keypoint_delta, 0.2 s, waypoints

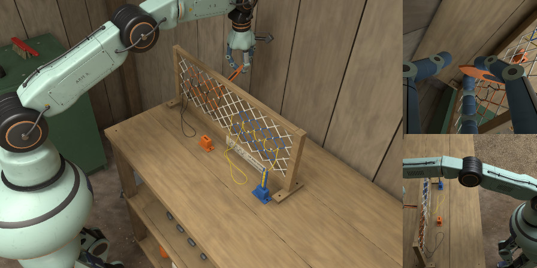R 129 676 1079, 6 100 6, -70 9 -71, 29, tips 0 -35 147, 15 6 148, -15 6 148. Base. Camera 1742, -1 68 74, 100 1 0

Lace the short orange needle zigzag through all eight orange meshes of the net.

R494510496484503483505498504t500500500i494499498m507499498 B500500500
